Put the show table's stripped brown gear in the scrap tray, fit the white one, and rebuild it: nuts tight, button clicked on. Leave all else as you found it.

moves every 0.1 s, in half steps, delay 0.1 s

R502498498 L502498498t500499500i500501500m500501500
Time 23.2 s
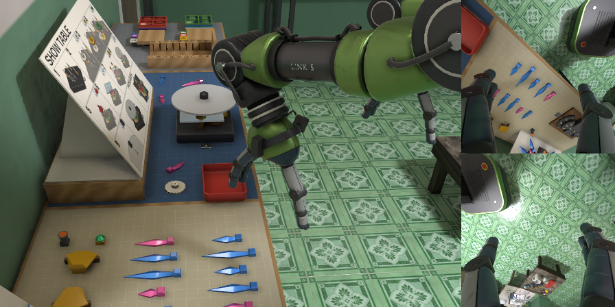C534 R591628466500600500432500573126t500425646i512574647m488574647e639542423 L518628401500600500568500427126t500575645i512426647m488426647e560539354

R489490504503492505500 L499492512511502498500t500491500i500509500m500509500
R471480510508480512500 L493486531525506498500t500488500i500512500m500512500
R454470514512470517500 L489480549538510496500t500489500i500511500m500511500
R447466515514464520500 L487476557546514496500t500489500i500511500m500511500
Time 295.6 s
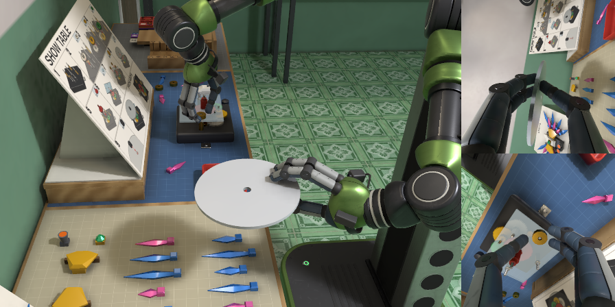C534 R484642499501600500435501424031t500476645i512524646m488524647e542551523 L521617400409483536484598507000t500509644i512493646m488494646e598563448

R502466502500470502500
R501458506500460500500
R500460510500458500500
R495464513500458500500
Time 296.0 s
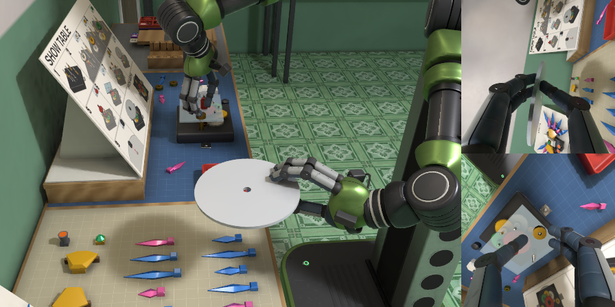C534 R484637499500600500448500415032t500475645i512524646m488524647e545553525 L521617400409483537484598507000t500509644i512493646m488494646e598563448

R494468519502462500500
R484474535502480500500
R473482555500496500500
R466490570500492500500
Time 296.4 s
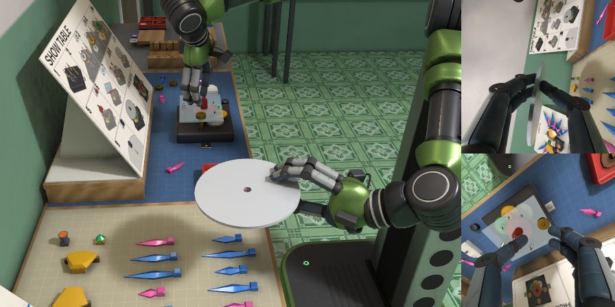C534 R482632503500600500464500407032t500475645i512524646m488524647e549555527 L521617400409483536484598507000t500509644i512493646m488494646e598563448

R460494577500476500500
R461498579500462500500
R461498579500454500500
R461498579502452502500
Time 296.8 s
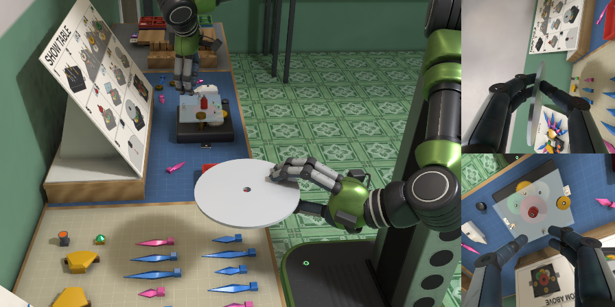C534 R475631516501600500477500403032t500475645i512524646m488524647e548556531 L521617400409483537484598507000t500509644i512493646m488494646e598563448

R461498579502452502500
R461500579502452502500
R459498579502452502500
R459500579500452502500
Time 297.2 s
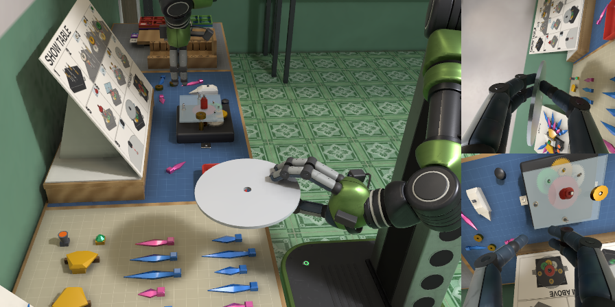C534 R468631529501600500505500400032t500475645i512524646m488524647e550557535 L522617400409483536484598507000t500509644i512493646m488494646e598563448

R461500579500452502500
R461500579500452502500
R461502579502452502500
R459504579502452502500
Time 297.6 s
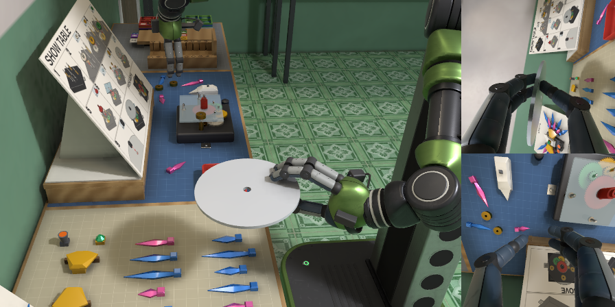C534 R461631542501600499532499405032t500475645i512524646m488524647e550557540 L521617400409483537484598507000t500509644i512493646m488494646e598563448

R462508577502452502500
R462514575502454502500
R462522575502454500500
R465532572500452500500
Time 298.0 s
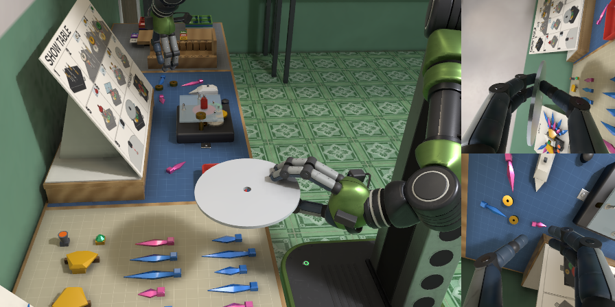C534 R454633555500600500557500418032t500475645i512524646m488524647e549557544 L521617400409483537484598507000t500509644i512493646m488494646e598563448

R466542566500452502500
R473552555500452502500
R480558545500452502500
R487554530500452502500
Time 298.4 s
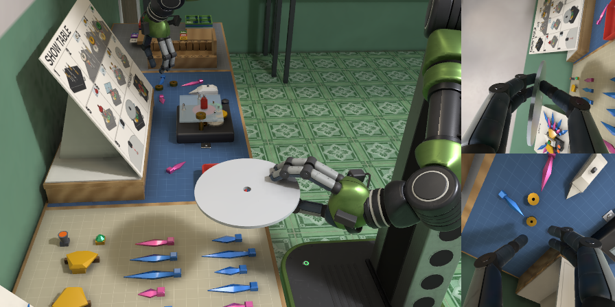C534 R449641565501600500578499437032t500475645i512524646m488524647e544555548 L521617400409483537484598507000t500509644i512493646m488494646e598563448

R494550517500454502500
R498542510502458502500
R501534504502466502500
R502522502500478502500
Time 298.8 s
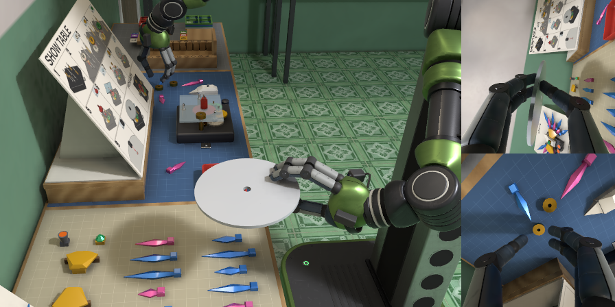C534 R447649568501600500591499459032t500475645i512524646m488524647e539552551 L521617400409483537484598507000t500509644i512493646m488494646e598563448

hold
R502502500500496502500
hold
hold
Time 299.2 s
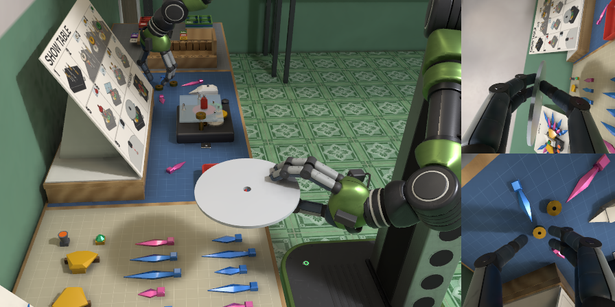C534 R447652568500600500594500466032t500475645i512524646m488524647e538552552 L521617400409483537484598507000t500509644i512493646m488494646e598563448

hold
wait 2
R503500497
hold
hold
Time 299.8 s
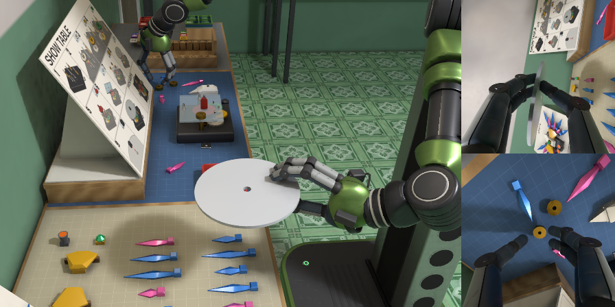C534 R447652568500600500594500466032t500475645i512524646m488524647e538552552 L521617400409483537484598507000t500509644i512493646m488494646e598563448

hold
hold
R502506500
R502516500
R502522500
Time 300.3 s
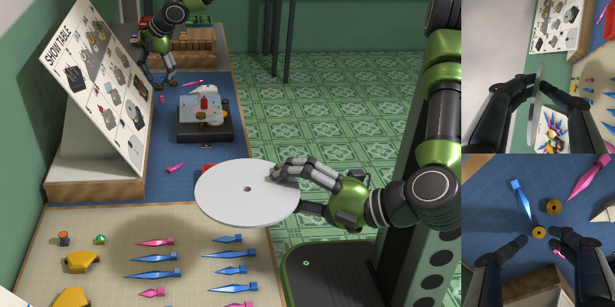C534 R447652568500600500594500466032t500475645i512524646m488524647e538552552 L521617400409483537484598507000t500509644i512493646m488494646e598563448

R502522500
R502520500
R502516500
hold
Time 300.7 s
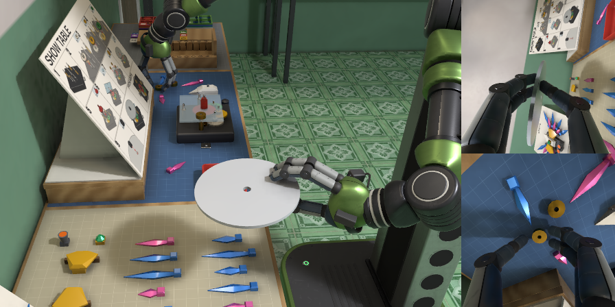C534 R447656568500600500594500466032t500475645i512524646m488524647e533549553 L521617400409483537484598507000t500509644i512493646m488494646e598563448

hold
R504498499500498500500
Rt500503500i500496500m500496500
Rt500504500m500495500
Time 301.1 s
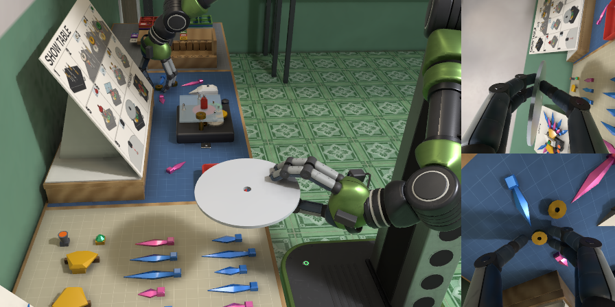C534 R447657568500600500594500466032t500475645i512524646m488524647e531547553 L521617400409483537484598507000t500509644i512493646m488494646e598563448

R502498500t500504500i500495500m500495500
Rt500504500i500495500m500495500
Rt500504500i500495500m500495500
Rt500504500i500495500m500495500
